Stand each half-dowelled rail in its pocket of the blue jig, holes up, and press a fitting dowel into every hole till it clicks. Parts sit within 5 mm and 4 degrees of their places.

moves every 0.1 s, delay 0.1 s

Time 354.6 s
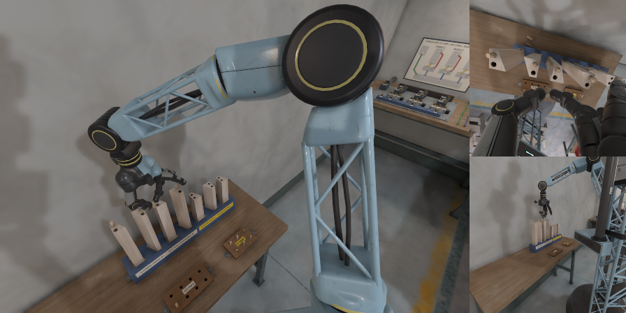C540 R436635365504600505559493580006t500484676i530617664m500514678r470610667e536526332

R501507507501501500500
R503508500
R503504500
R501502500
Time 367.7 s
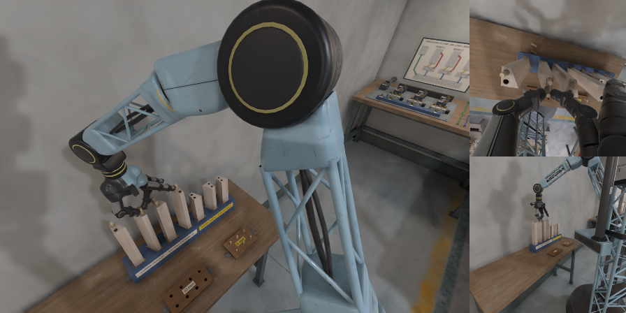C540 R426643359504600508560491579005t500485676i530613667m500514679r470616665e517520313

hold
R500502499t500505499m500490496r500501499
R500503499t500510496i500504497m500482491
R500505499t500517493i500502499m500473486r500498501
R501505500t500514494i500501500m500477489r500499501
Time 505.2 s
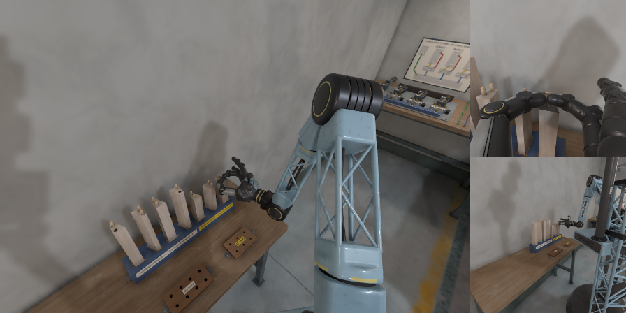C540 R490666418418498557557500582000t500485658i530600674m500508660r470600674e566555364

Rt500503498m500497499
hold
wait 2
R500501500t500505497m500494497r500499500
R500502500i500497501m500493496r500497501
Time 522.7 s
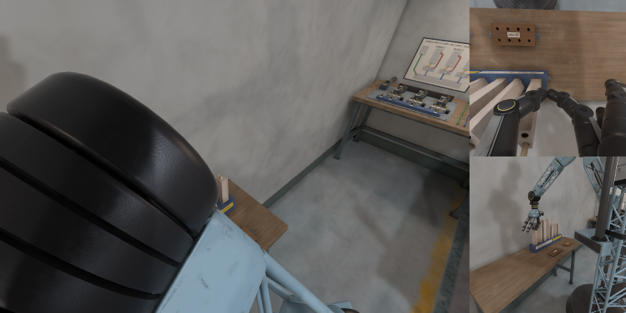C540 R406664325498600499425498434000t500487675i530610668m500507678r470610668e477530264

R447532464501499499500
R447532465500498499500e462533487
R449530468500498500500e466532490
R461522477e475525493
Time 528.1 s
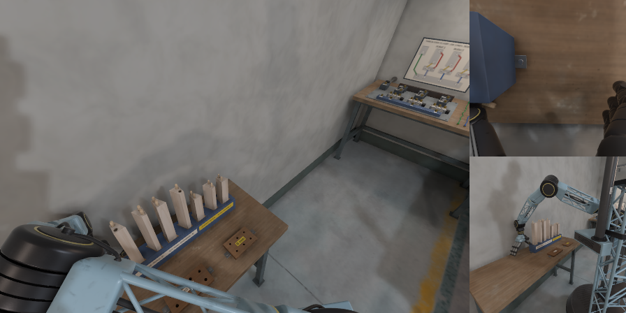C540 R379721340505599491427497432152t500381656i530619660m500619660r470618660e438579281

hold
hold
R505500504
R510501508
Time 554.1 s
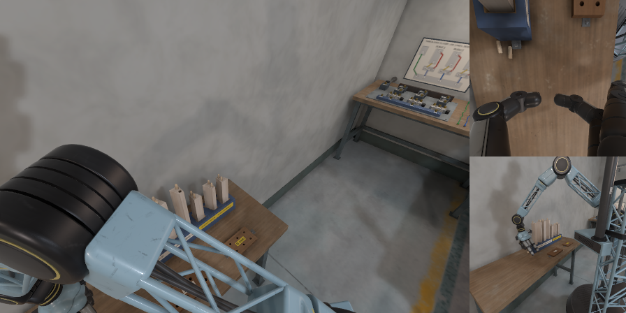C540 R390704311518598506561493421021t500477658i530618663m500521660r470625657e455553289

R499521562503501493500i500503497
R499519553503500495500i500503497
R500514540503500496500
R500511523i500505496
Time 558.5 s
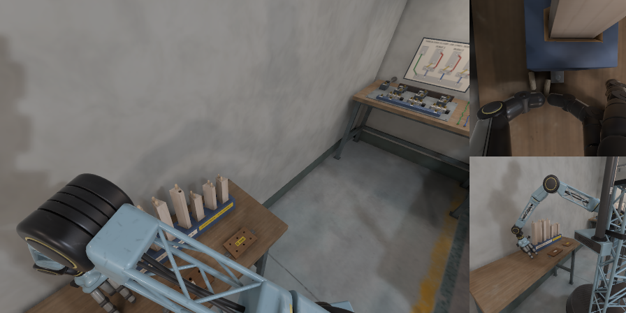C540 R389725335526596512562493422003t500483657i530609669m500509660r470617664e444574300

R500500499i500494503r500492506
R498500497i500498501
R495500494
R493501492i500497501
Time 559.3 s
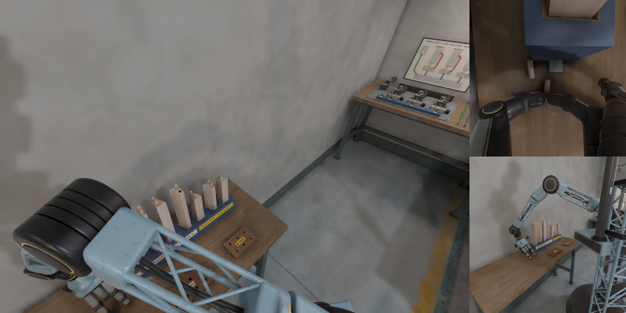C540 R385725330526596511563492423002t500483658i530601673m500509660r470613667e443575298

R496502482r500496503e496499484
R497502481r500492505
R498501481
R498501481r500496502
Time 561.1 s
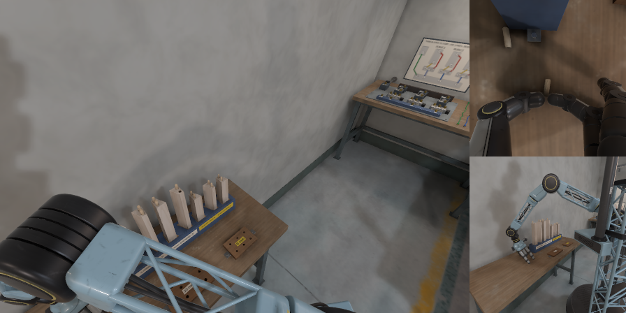C540 R382725315526596511562491422005t500482658i530600674m500510661r470611668e441575290

Rt500494500i500508496m500508500r500503498
Rt500493500i500515491m500510500r500509493
Rt500496500i500516490r500510492
Rt500499500i500515489r500514488
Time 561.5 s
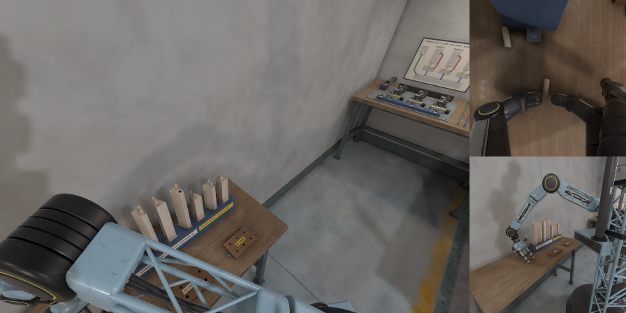C540 R382725315526596511562491422016t500477658i530607670m500517661r470612667e441575290

Ri500511491r500513488
Rt500500501i500508494
Ri500505496m500500499r500504496
Rr500503497
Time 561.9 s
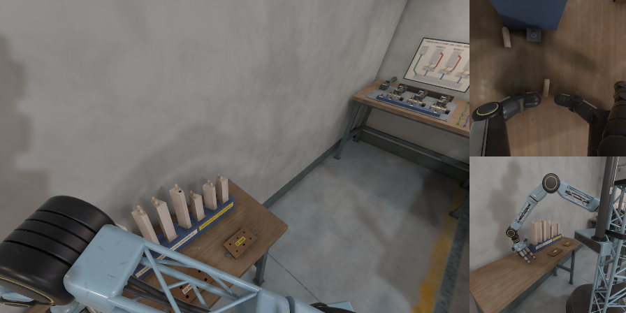C540 R382725315526596512562493422021t500476657i530622659m500521661r470622659e441575289

hold
Rr500503497
R500500500t500500501
R500496500r500503497
R501492500r500503497
R503488502498500503500r500503497
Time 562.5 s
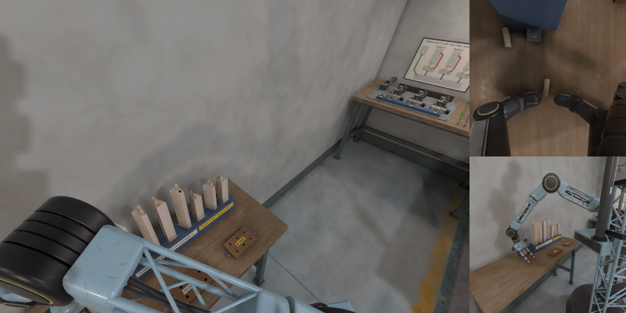C540 R382725315526596512562493422021t500476658i530625657m500521660r470620661e441574288

R505486504496500506500r500503497
R509484508493500511500t500501499r500503497
R512484509490501514500r500503497e530467531
R512486510490501514500r500503497e530471533
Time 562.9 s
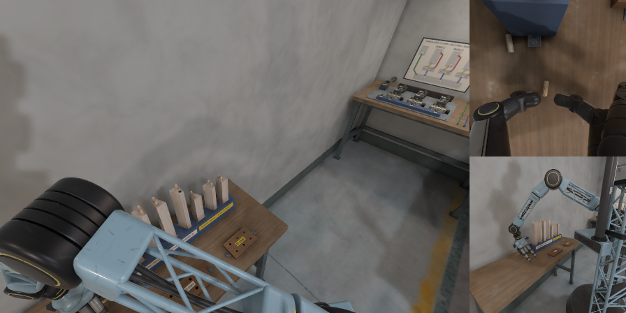C540 R385719317516599506563495423021t500476658i530625657m500521660r470617663e450563297

R509489507492501511500e525480529
R504496503r500505496
R501500501498500502500
R500502499
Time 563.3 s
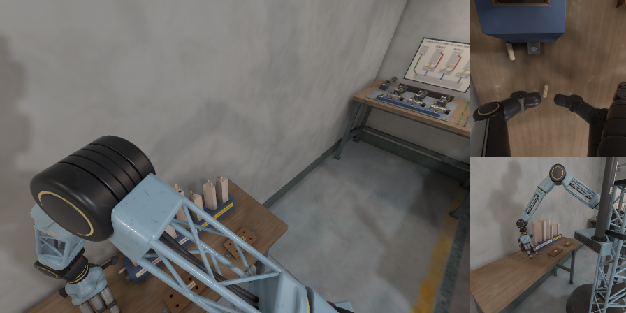C540 R387715319503600498563496422021t500477658i530625657m500521660r470616665e456558303

Rr500505496
R501500500r500505496
hold
R500501500
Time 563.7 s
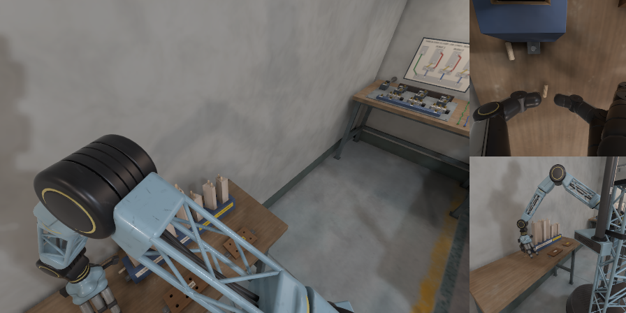C540 R387716319503600497563496423021t500477658i530625657m500521660r470623658e456558304

R500505501500504500500r500502498
R501511502500508501500
R501515502500508501500
R501516501500505500500
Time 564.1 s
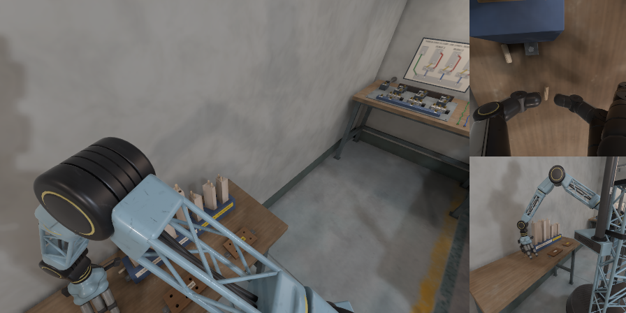C540 R387719319502600497558496418021t500477658i530625657m500521660r470623659e455559304

R500515500
R500514499
R499510499
R498506498
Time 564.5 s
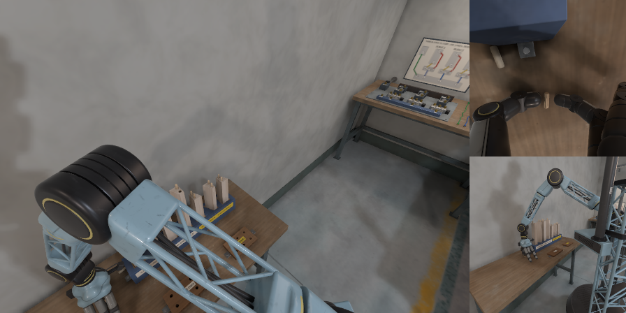C540 R387725319503600497555496417021t500477658i530625657m500521660r470623659e452564305

R498503499
Rt500499501
R500502499
Rt500498502
Rt500500502m500499500r500502498
Rt500504501m500495500
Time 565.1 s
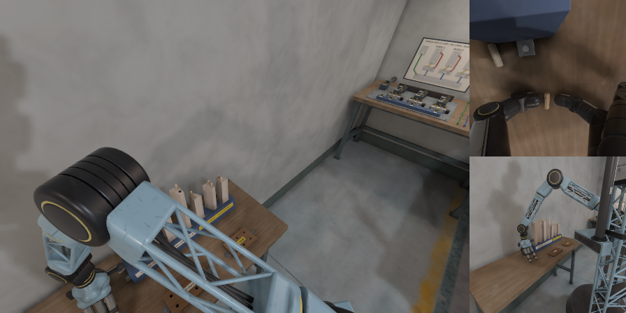C540 R386726319502600497555496417020t500478657i530625657m500521660r470623659e452564305

hold
Rm500495500
Rt500503501m500495500
Rm500495500
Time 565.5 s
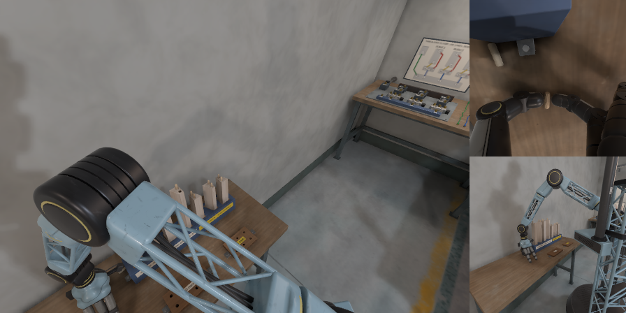C540 R386726319502600497555496417010t500481657i530625657m500515660r470622659e452564305

Rt500503501m500495500
Rt500503501m500495500
Rt500503501m500495500
Rt500499500m500499499
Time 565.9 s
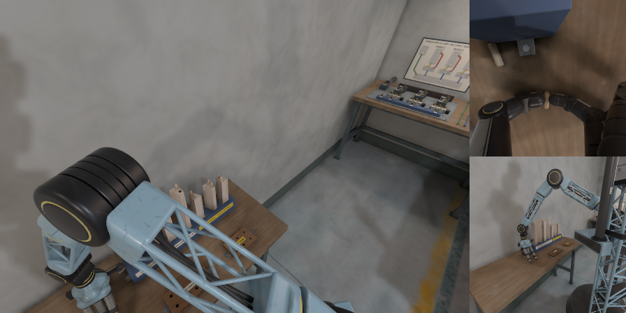C540 R386726319502600497555496417004t500484657i530625657m500511661r470622659e452564305

Rt500501499i500497503m500496497r500499500
Ri500493506r500495504
Rt500502500i500491508m500495498r500493505
Rt500502500i500492507r500495504
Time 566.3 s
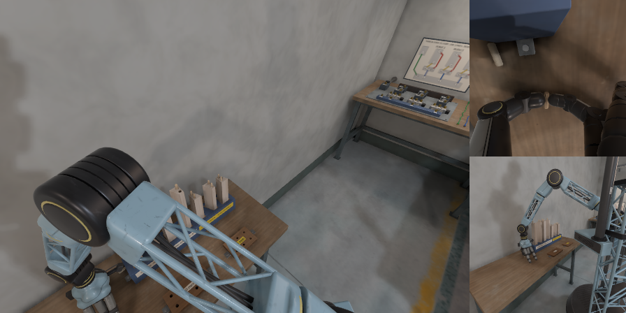C540 R386726319502600497555496417003t500484657i530619662m500510659r470615665e452565305

Ri500493505r500497502
Ri500495504
Ri500496503r500498501
Ri500495503
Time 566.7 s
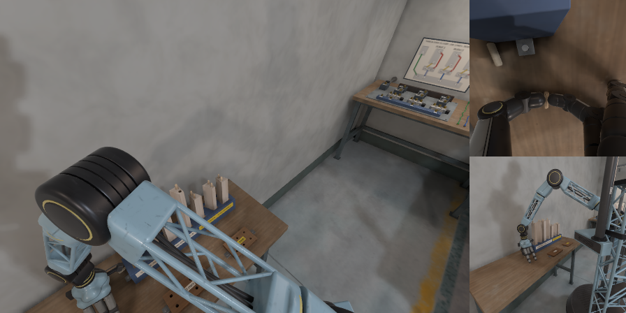C540 R386726319502600496555495417003t500483657i530613667m500510660r470612668e452565305

R501499500i500498501
R501496500
R500493500t500503499i500496503
R500491500i500494503m500496498
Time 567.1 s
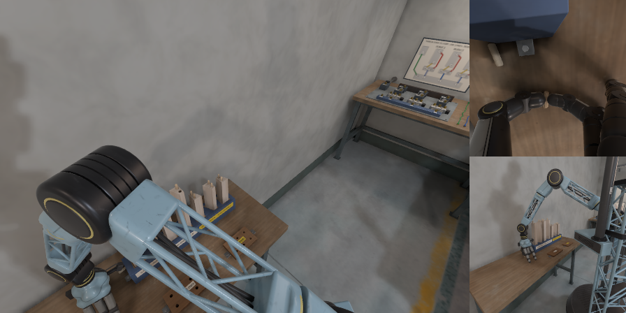C540 R387725319503600496555495417002t500484657i530611668m500509660r470608670e452564305

R500487500t500503499i500495503r500504497
R500485500i500499500
R500484500i500497502
R500486500
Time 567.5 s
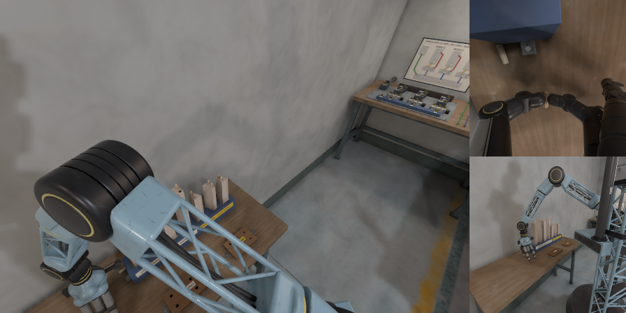C540 R387720319502600497555496417002t500484657i530606671m500509660r470606672e454561304

R500490500
R500494500e501496496
hold
Ri500501499
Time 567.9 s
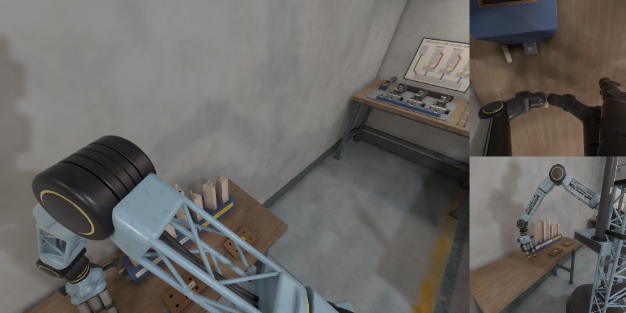C540 R386716319502600497555496417002t500484657i530602673m500509660r470606672e456558303

hold
hold
R503494499500505500500i500498500
R506486498501511501500
R510473496501520501500
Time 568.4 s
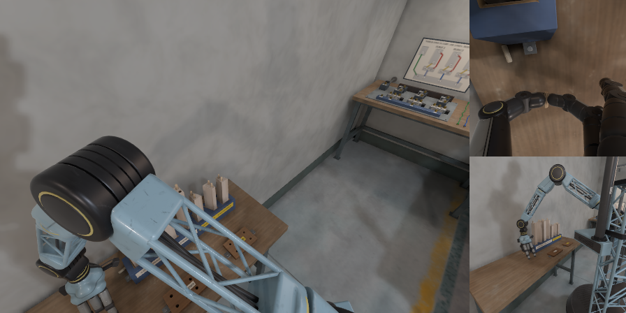C540 R387715318502600497552496414002t500484657i530602673m500509660r470606672e457556302

R513463494501528501500
R516457494501532501500
R518456495501533501500e525466470
R518456497501534501500
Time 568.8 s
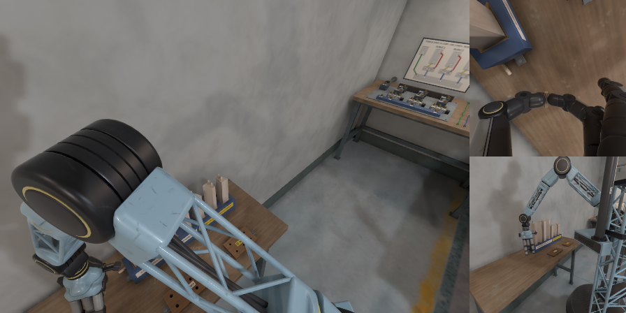C540 R393700316498600498515498401002t500484657i530600673m500509660r470606672e466542292

R518457499501534501500
R519457503500534501500
R520458506499533501500
R520459509499533501500
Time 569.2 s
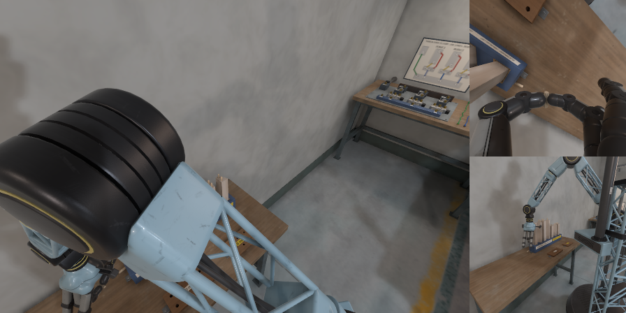C540 R399684316495600499473498404002t500484657i530601673m500509660r470606672e476532285

R521460512499533501500
R522460515499534501500e529480485
R523461517498534501500e529481486
R523462519498533502500e530483489
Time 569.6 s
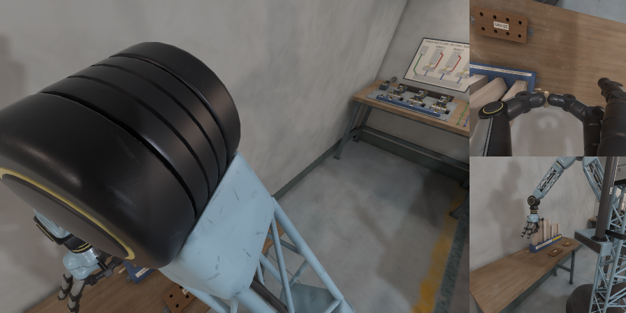C540 R408668321492600500431495427002t500484657i530601673m500509660r470606672e489523279

R524463521498533502500
R525464522498534502500
R525466523497534502500
R525469524497533502500
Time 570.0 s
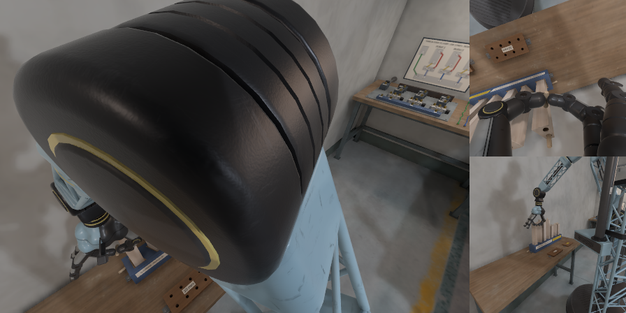C540 R419651330488599501404489474002t500484657i530601673m500509660r470606672e505515275

R526472524496533502500
R527476523496533502500
R528481522496533502500
R529485522496533502500
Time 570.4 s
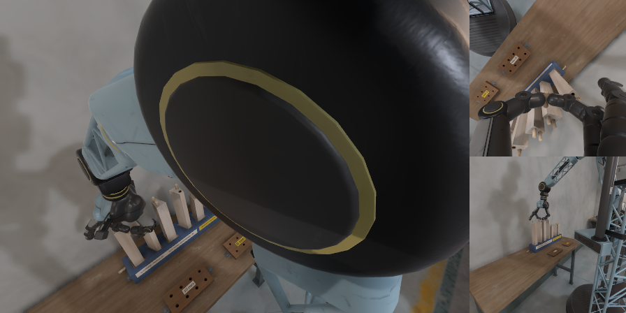C540 R428641339486599502402486515002t500484657i530601673m500509660r470606672e513512275

R530488522496534502500
R531492522495534502500e516496499
R531494521495533502500e514496499
R531496520494533502500e514497500
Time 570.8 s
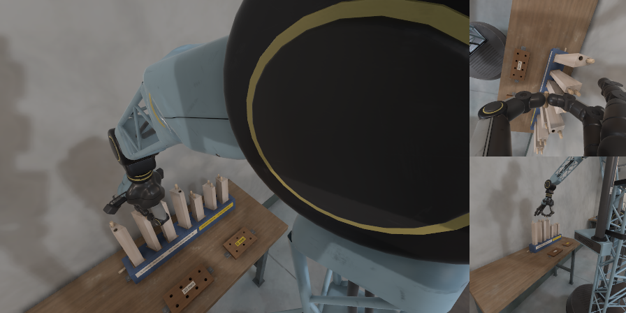C540 R440636348483599502421485560002t500484657i530601673m500509660r470606672e522510275

R532496520494533502500e515497502
R533497521494533503500e514498502
R532497521494533503500
R532498521494533502500
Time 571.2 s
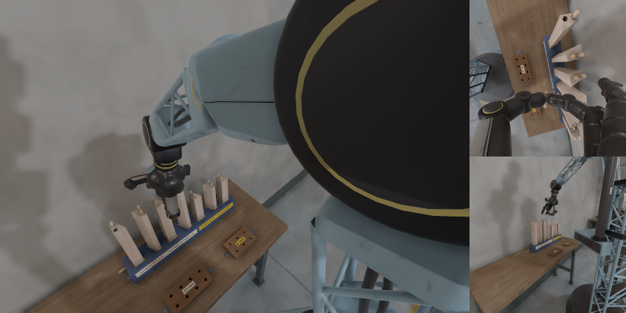C540 R455634357479598502463490593002t500484657i530601673m500509660r470606672e529508276

R531498520494532502500
R526498517495527502500
R520499514496520503500
R510501510498512506500t500504498i500499501m500497499
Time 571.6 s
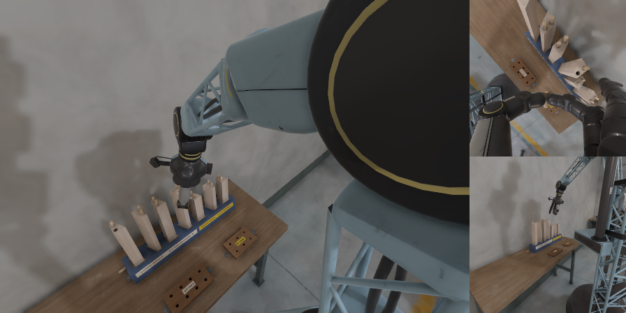C540 R466633365477597503505498600002t500484657i530601673m500509660r470606672e532508277

R501503508500505510500
R497503507501501515500
R495504509502500518500
R494505509503500520500
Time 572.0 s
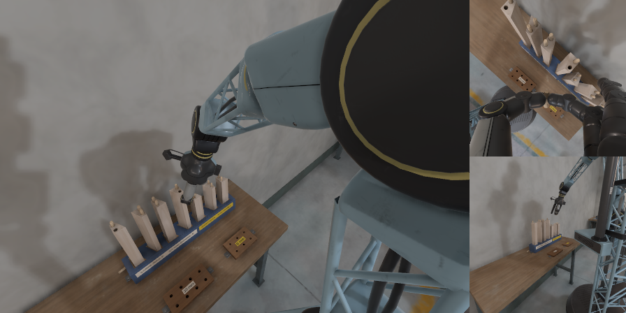C540 R467634368462592504512500599002t500485657i530600674m500510660r470606672e534507278

R493505508503500520500
R494505508503500520500
R494505509502500520500
R493506510502500521500e476506519
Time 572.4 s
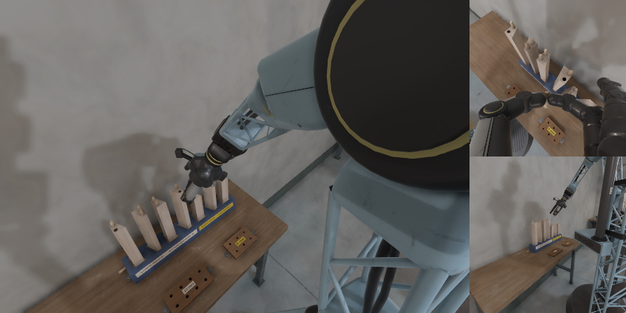C540 R464636372439579508512500599001t500485657i530600674m500510660r470606672e531508283

R492506510503500522500e469510525
R491507511503500524500
R491507512503500525500
R491508512503500525500m500495498
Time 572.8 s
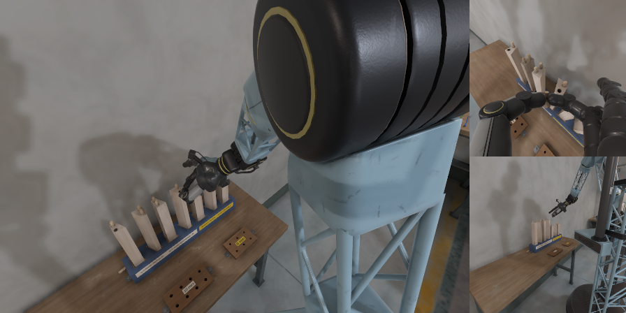C540 R460638376419557510512501599001t500485657i530600674m500510660r470606672e518514295

R491507511504500525500
R491507511503501525500
R490508512503500525500e465540559
R491508511503500524500e469543558
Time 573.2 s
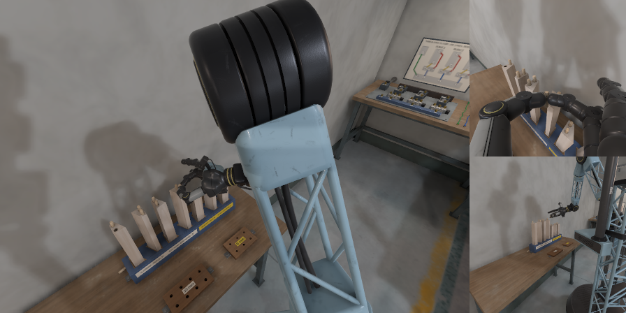C540 R456640381405528512513500599001t500485657i530600674m500509660r470606672e504526315

R491508509502500522500e476541552
R494505506501500517500e485532539
R497502503501500510500
R499500500
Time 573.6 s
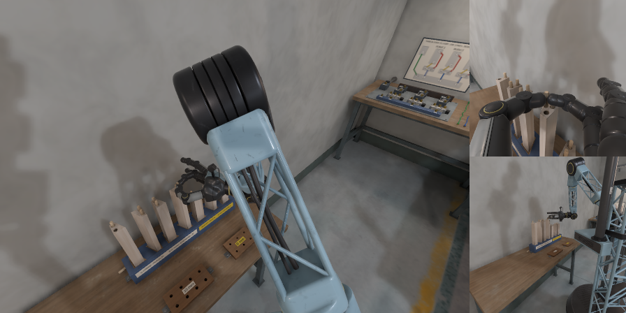C540 R453642384401504512512500599001t500485657i530600674m500509660r470606672e498536329

hold
hold
hold
R502503499500500501500e503502505
